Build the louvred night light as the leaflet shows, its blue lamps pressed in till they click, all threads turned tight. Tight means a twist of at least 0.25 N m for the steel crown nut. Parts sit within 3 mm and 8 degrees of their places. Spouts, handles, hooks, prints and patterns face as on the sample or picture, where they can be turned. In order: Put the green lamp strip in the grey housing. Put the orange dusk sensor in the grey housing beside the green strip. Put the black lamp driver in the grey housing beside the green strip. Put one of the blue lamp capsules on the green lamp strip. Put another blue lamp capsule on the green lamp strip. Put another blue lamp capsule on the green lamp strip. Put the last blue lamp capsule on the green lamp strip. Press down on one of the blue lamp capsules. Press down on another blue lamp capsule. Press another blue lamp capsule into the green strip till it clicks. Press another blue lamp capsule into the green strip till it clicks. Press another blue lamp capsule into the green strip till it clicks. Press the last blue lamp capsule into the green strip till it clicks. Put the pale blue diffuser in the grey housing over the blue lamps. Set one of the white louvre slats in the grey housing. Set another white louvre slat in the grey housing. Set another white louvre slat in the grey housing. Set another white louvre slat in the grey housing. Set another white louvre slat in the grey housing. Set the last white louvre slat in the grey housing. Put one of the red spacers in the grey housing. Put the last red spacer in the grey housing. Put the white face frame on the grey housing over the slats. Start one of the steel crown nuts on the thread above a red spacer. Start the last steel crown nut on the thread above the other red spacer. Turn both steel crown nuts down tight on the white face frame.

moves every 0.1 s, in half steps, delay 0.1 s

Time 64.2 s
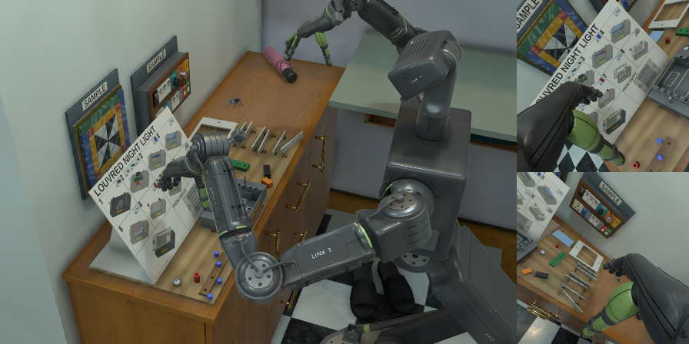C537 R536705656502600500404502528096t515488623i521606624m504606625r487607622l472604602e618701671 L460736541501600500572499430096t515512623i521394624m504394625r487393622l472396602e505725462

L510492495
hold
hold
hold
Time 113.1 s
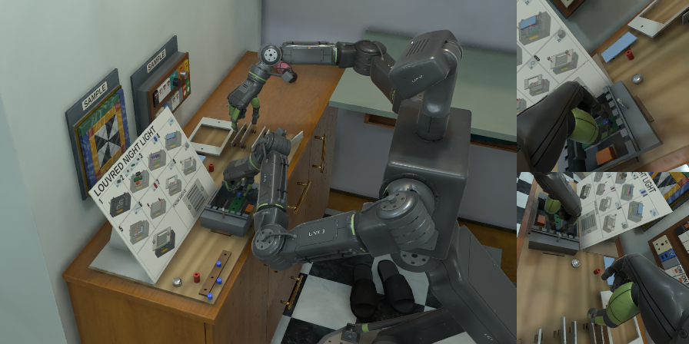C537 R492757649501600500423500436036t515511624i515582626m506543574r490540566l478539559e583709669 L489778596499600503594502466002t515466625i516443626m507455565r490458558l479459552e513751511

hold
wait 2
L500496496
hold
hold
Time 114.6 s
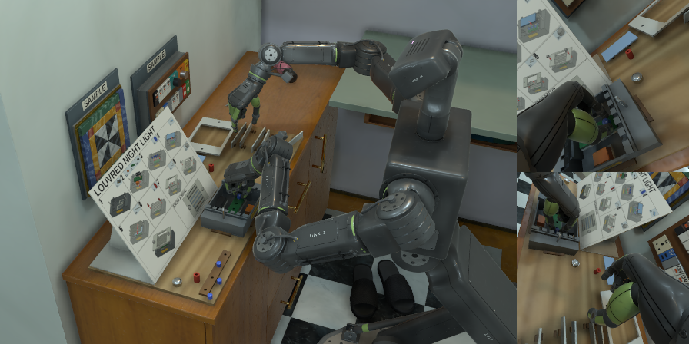C537 R493757649501600500423500436036t515511624i515582626m506543574r490540566l478539559e583709669 L489780596497600504594505467001t515466625i516444626m507456566r490458558l479459553e514752510

Lt502491497i502509497m500499499l500499499
Lt502489497i502510497m500499498r500500499
L501502496t502488496i502512495r500500498l500499498
L501492496t502486496i502513495m500500498
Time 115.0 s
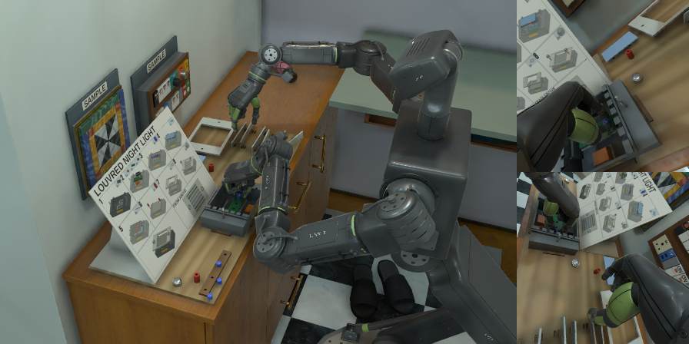C537 R492757649501600500423500436036t515511624i515582626m506543574r490540566l478539559e583709669 L489780596497600504594505467001t515466624i517444626m507455564r490458558l478459552e514752510

L501482496r500499499
L501482498t502489496i501511496
Lt501493498i500507498
Lt501494498i500506498m500500501r500500501l500500501
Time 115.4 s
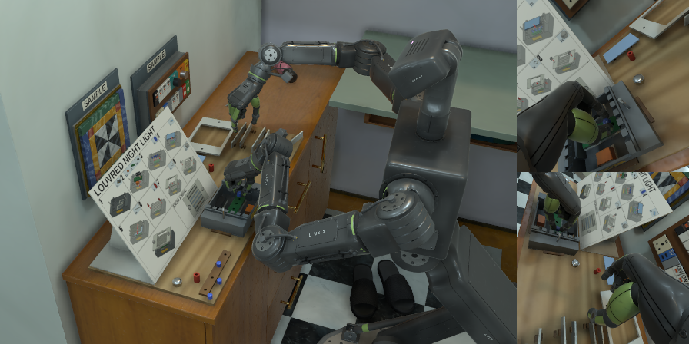C537 R492757649501600500423500436036t515511624i515582626m506543574r490540566l478539559e583709669 L489777595497600504594504467001t515466624i516444626m507455563r490457556l478458551e513752510

Lm500500502r500501501l500501501
Ll501501502
L503498497504500500500m500500502r500501501
L503498497508500501500
L501500496508500501500e497502486
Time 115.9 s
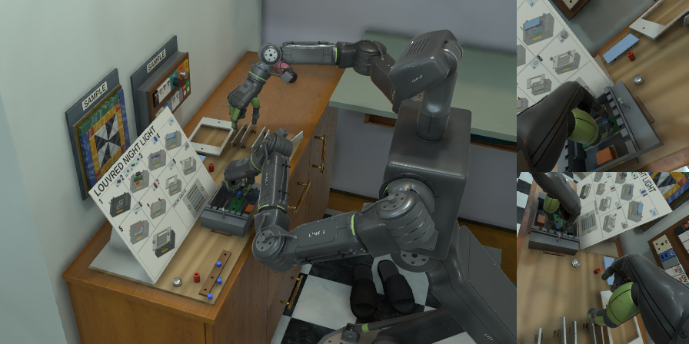C537 R492757649501600500423500436036t515511624i515582626m506543574r490540566l478539559e583709669 L489777595497600506594505467002t515466624i516443626m507455565r490458558l479459553e513752509

L501498496508500501500
L501498496509500499500
L501500496509502499500
L501506498
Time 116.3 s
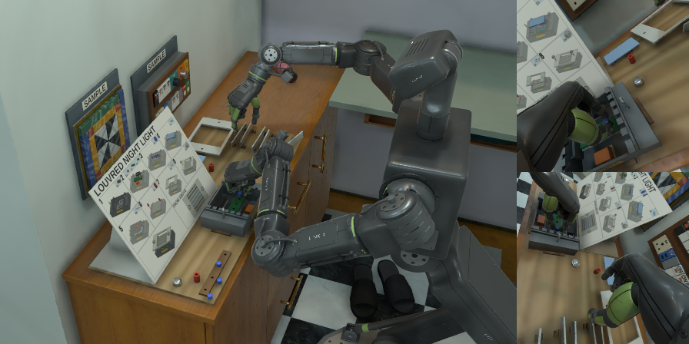C537 R492757649501600500423500436036t515511624i515582626m506543574r490540566l478539559e583709669 L489778595497599511594507467002t515466624i516443626m507455566r490458558l479459553e513753507

L501510498502500501500
L503512499
L501510496
hold
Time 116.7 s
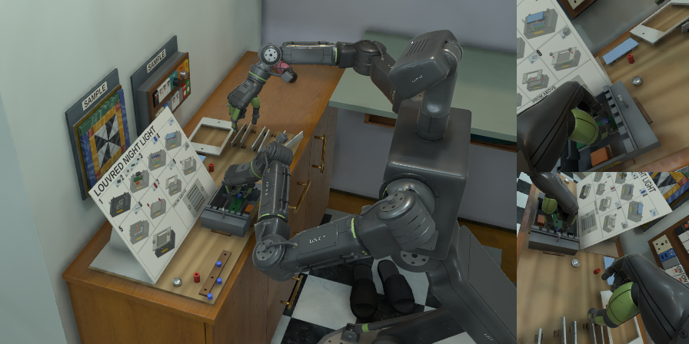C537 R492757649501600500423500436036t515511624i515582626m506543574r490540566l478539559e583709669 L489780595497599513594507467002t515466624i516443626m507455566r490458558l479459553e514755506

hold
hold
Lt500497500i500504499
Lt499500500i500501500
Lt500502500i500498500
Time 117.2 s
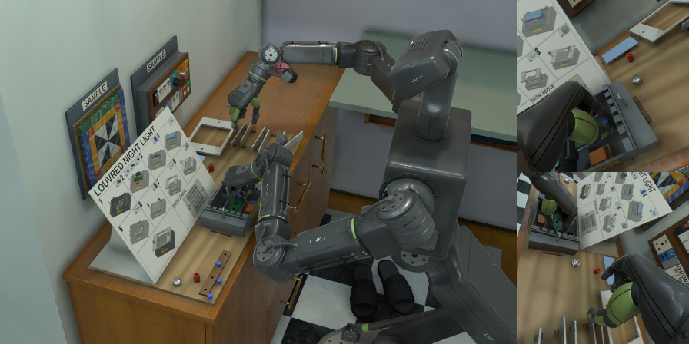C537 R492757649501600500423500436036t515511624i515582626m506543574r490540566l478539559e583709669 L489780595497599513594508467002t515466624i516443626m507455566r490458558l479459553e514755505

Lt500504500i500496500
Lt500505500i499496500
Lt500503500
Lt500501500i499496500m500500502r500501503l500501502
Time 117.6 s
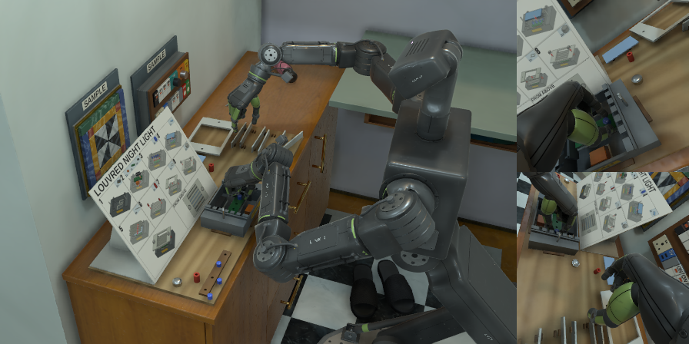C537 R492757649501600500423500436036t515511624i515582626m506543574r490540566l478539559e583709669 L489781595497599513594507467007t515469624i516439626m507455566r490458558l479459553e514755505

Li500497499m500499503r500502503
Li500498499m500501506r500503504l501502503
Lr500502503l501502503
L503490499m499500502r500500502
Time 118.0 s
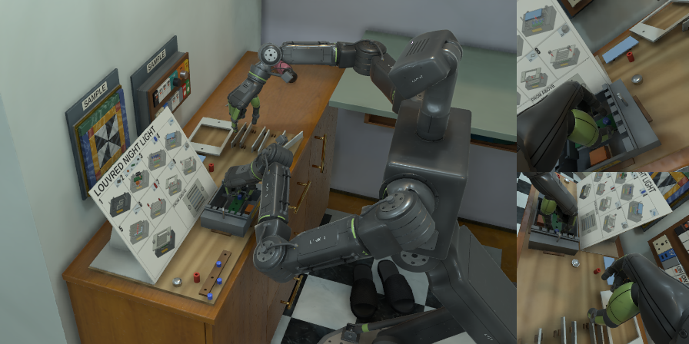C537 R492757649501600500423500436036t515511624i515582626m506543574r490540566l478539559e583709669 L489781595497599513594508467010t515470624i515436625m507455569r490460561l479461555e514755505

L503476499m499500502r500500502l500500502
L501462496
L502454494r500500502
L505458474t500502500i500498500m500500502l500499501
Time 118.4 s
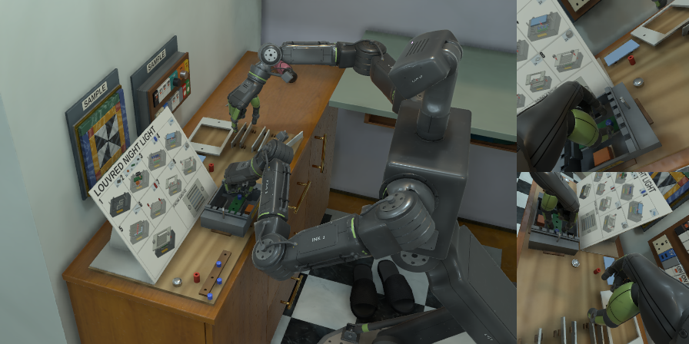C537 R492757649501600500423500436036t515511624i515582626m506543574r490540566l478539559e583709669 L489776595497599513594508467010t515470624i515435625m506456573r491461564l479462558e513753506

L507468443496500499500r500499501
L508480415494500498500
L507484400494500498500l500500501e490500424
L503488394494500498500e491498416
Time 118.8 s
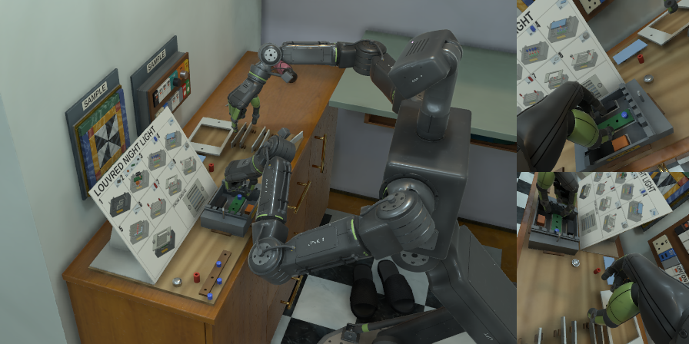C537 R492757649501600500423500436036t515511624i515582626m506543574r490540566l478539559e583709669 L490770585497599511594506467012t515472624i515434625m506456574r491460566l479461559e511753499

L497492394494500498500e497496411
L490498396493500497500
L483500397493500497500
L476508399494500498500
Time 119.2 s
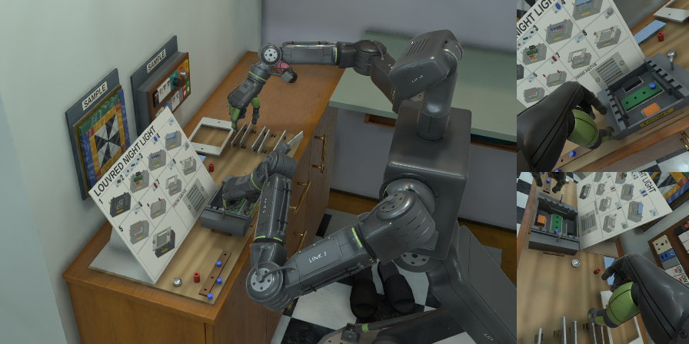C537 R492757649501600500423500436036t515511624i515582626m506543574r490540566l478539559e583709669 L489768563498600507594504467012t515472624i515434625m506456575r491460566l479461560e510752480

L469514401494500500500
L466520408494500500500
L466524419494500498500
L470522438
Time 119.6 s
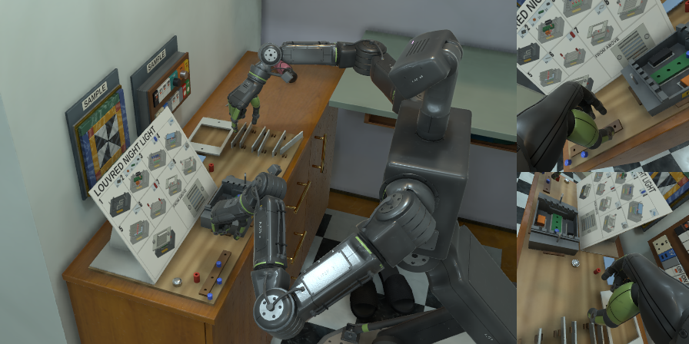C537 R492757649501600500423500436036t515511624i515582626m506543574r490540566l478539559e583709669 L483771542499600503594502466012t515472624i515434625m506456575r491460566l479461560e515750460

L476516455496500499500e513486460
L486508474e504488478
hold
hold
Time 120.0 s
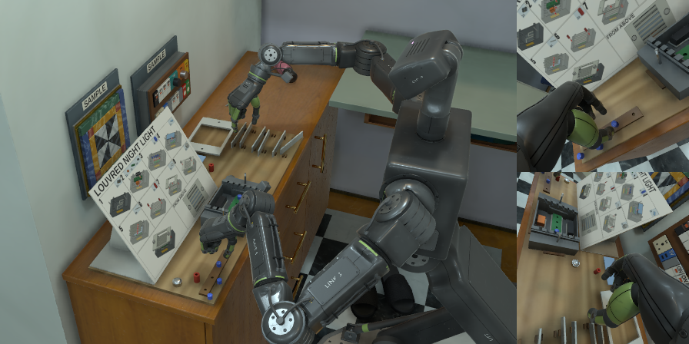C537 R492757649501600500423500436036t515511624i515582626m506543574r490540566l478539559e583709669 L478775532500600500594500466012t515472624i515434625m506456575r491460566l479461560e518748451

hold
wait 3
L502500501
hold
hold
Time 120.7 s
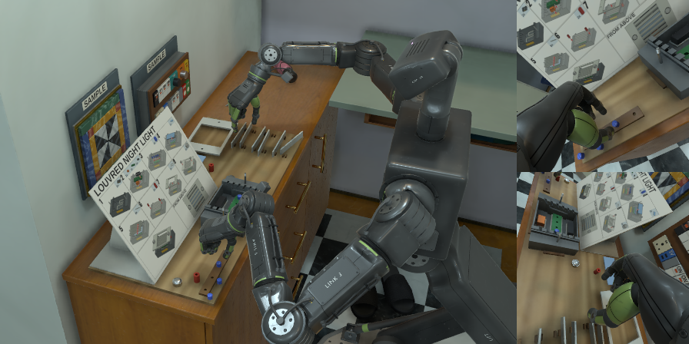C537 R492757649501600500423500436036t515511624i515582626m506543574r490540566l478539559e583709669 L478775532500600500594500466012t515472624i515434625m506456575r491460566l479461560e518748451

hold
L501516496
L501534498
L501540498
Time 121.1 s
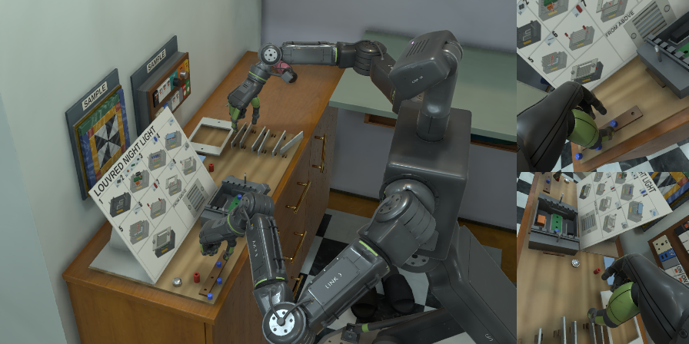C537 R492757649501600500423500436036t515511624i515582626m506543574r490540566l478539559e583709669 L478778532500600500594500466012t515472624i515434625m506456575r491460566l479461560e519748451

L501534498
L501518498
L503506499
hold
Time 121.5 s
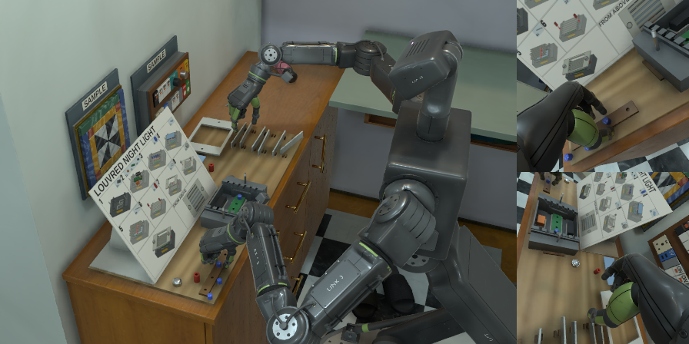C537 R492757649501600500423500436036t515511624i515582626m506543574r490540566l478539559e583709669 L478784532500600500594500466012t515472624i515434625m506456575r491460566l479461560e521751450

Lt500495500i500504500
hold
Lt500495500i500504500
Lt500496500i500504500
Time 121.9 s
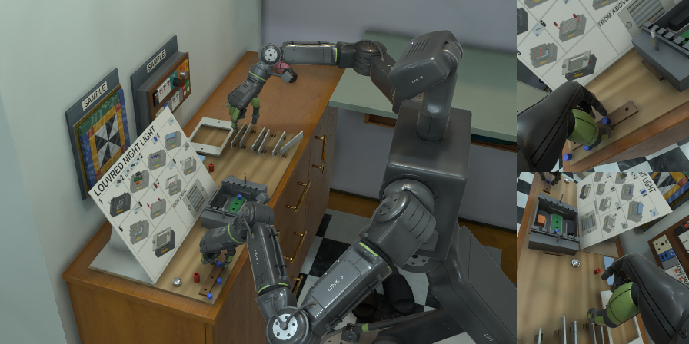C537 R492757649501600500423500436036t515511624i515582626m506543574r490540566l478539559e583709669 L478784532500600500594500466007t515468624i516437625m506456575r491460566l479461560e521751450

Lt500496500i500504500
Lt500496500i500505500
Lt500495500i501505500
L501498498t500498499i500503499
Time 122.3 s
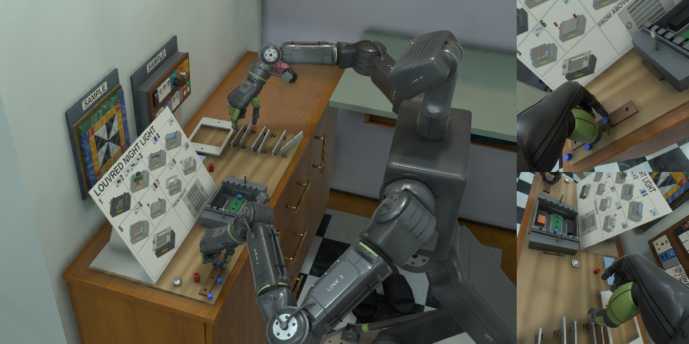C537 R492757649501600500423500436036t515511624i515582626m506543574r490540566l478539559e583709669 L478784532500600500594500466002t515465625i516440626m506456575r491460566l479461560e521751450

Lt500493497i501507497m500500498r499500499l500500499
Lt501488496i502511496m500500497r500500497l501500497
L501496498t501486496i502512496
L501476498m500500497r500500497
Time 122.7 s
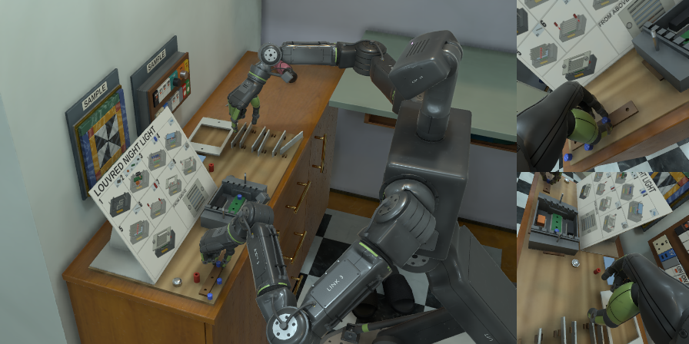C537 R492757649501600500423500436036t515511624i515582626m506543574r490540566l478539559e583709669 L478784532500600500594500466000t515464624i516442625m506456572r490460563l479461557e521751450

L501456498m500500497r500500497l501500497
L503450499t502488496m500500497
L503458499m500500497r500500497
L501476498m500500497r500500497l500500498
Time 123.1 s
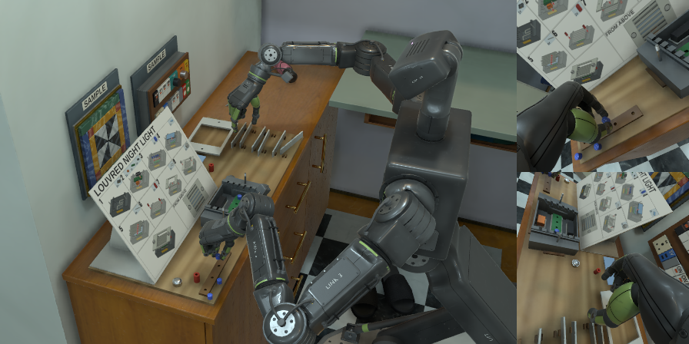C537 R492757649501600500423500436036t515511624i515582626m506543574r490540566l478539559e583709669 L478776532500600500594500466000t515463624i516441625m506456569r491460561l480461555e519749451

L501490498
Lm500500497r500499498l500499498
hold
L504498501
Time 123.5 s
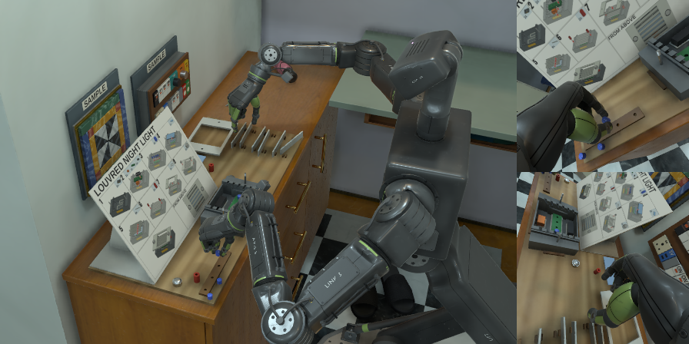C537 R492757649501600500423500436036t515511624i515582626m506543574r490540566l478539559e583709669 L478774532500600500594500466000t515463624i516441625m506455566r491460558l479460553e518748451

L513492518m500500497r499499499l500499499
L524484539
L535476566501500503500
L541474586r500498499l500499499e467506588
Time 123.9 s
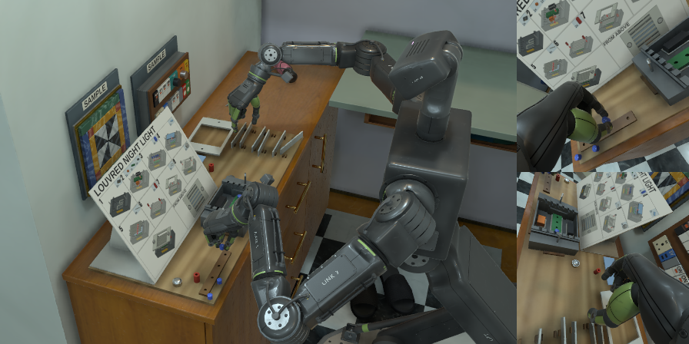C537 R492757649501600500423500436036t515511624i515582626m506543574r490540566l478539559e583709669 L481772537500600500594500466000t515463624i516441625m506455563r490459557l479459552e516749455

L539478596
L531484599
L523494603499500502500
L516498604
